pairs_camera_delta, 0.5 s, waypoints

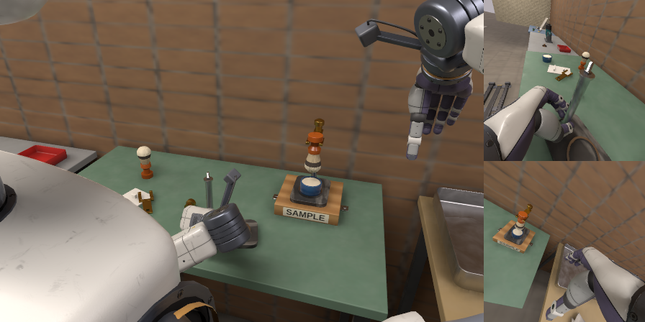R 284 -37 577, 1 88 47, 49 -41 77, 96, tips 15 -12 123, 21 106 124, 4 106 125, -13 107 122, -28 104 102. L -80 145 870, 22 26 94, 95 14 -27, 13, tips 17 -30 125, 26 -57 125, 7 -60 123, -10 -43 56, -22 -41 51. Base. Camera 584, -1 -88 -47

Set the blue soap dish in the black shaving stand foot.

R: position x=+0 y=+0 z=-1 thumb thumb_x=+0 thumb_y=+0 thumb_z=+0 | L: position x=-63 y=-22 z=-23 rotation rx=-6.1 ry=+4.8 rz=+12.5 grip=+79 thumb thumb_x=-2 thumb_y=+37 thumb_z=+0 index index_x=-1 index_y=-43 index_z=+0 middle middle_x=-1 middle_y=-40 middle_z=+3 ring ring_x=+0 ring_y=+3 ring_z=+8 little little_x=+1 little_y=+2 little_z=+6 | base forward=+0 left=+0 turn_left=+0.0
